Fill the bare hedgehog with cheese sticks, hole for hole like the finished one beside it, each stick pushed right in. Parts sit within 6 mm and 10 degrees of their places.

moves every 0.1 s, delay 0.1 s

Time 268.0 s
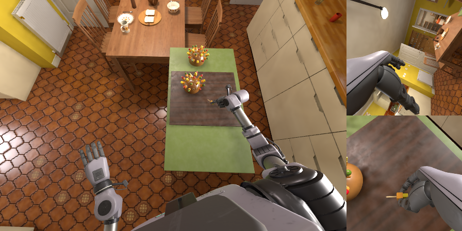C572 R569695342425566503563571532002t514535623i522559625m505545563r488542556l472540551e601637250 L407644250437560549499562422096t515512623i526395624m505394625r484394622l460398603e443623128

R485496506487512508500
R484496506488512507500
R485497506488512507500
R485497506487512507500
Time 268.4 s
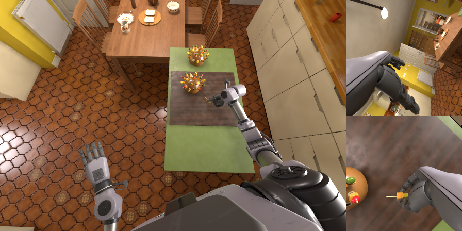C572 R562693345418557506558582506002t514535623i522559625m505545563r488542556l472540551e595638257 L407644250437560549499562422096t515512623i526395624m505394625r484394622l460398603e443623128

R485496505487511507500
R484496505488511507500
R485497506487511507500
R485497506487511507500
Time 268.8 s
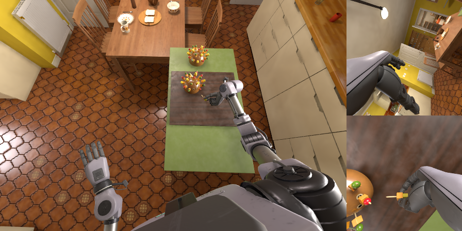C572 R555691347414550510547586481002t514535623i522559625m505545563r488542556l472540551e589637264 L407644250437560549499562422096t515512623i526395624m505394625r484394622l460398603e443623128

R484496507487511507500
R485496506487511506500
R486495506487512506500
R486495507487512507500
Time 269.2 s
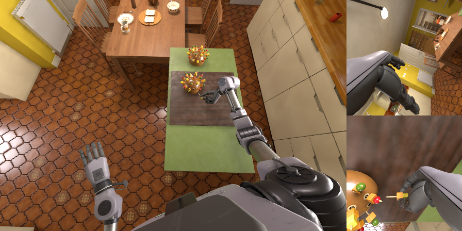C572 R548689351411544516533584457002t514535623i522559625m505545563r488542556l472540551e585636271 L407644250437560549499562422096t515512623i526395624m505394625r484394622l460398603e443623128

R487495507487512507500
R488495507487512506500
R490495506486512506500
R491495506486512506500
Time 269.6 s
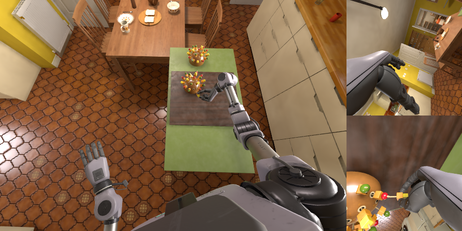C572 R543687354411539524515575436002t514535623i522559625m505545563r488542556l472540551e581633277 L407644250437560549499562422096t515512623i526395624m505394625r484394622l460398603e443623128

R492496507487512505500
R492497506488512505500
R494497504489510504500
R497498503491508503500
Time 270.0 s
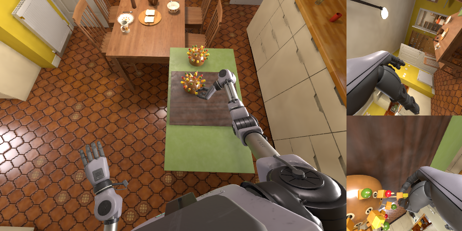C572 R539685357413538533497562422002t514535623i522559625m505545563r488542556l472540551e579631281 L407644250437560549499562422096t515512623i526395624m505394625r484394622l460398603e443623128

R499499502495505502500
R500500501t503510497r500501500l500501499
hold
hold
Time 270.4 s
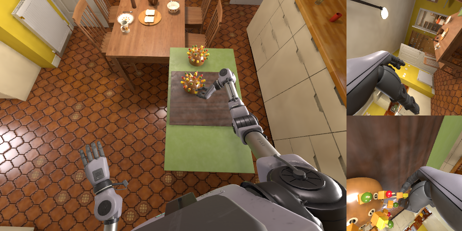C572 R539685357414538535493558419002t515535623i522559625m505545563r488543556l472540551e579630281 L407644250437560549499562422096t515512623i526395624m505394625r484394622l460398603e443623128

R498500502
R497500504500499501500
hold
hold
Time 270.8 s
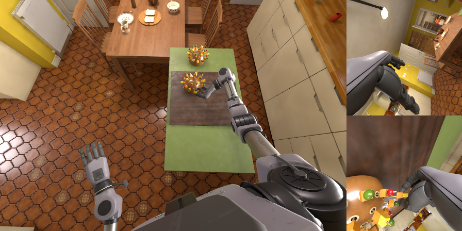C572 R538685359414537534493558419002t515535623i522559625m505545563r488543556l472541550e578629283 L407643250437560549499562422096t515512623i526395624m505394625r484394622l460398603e443623128

R500501499
hold
hold
R500501502500500499500
R500503503
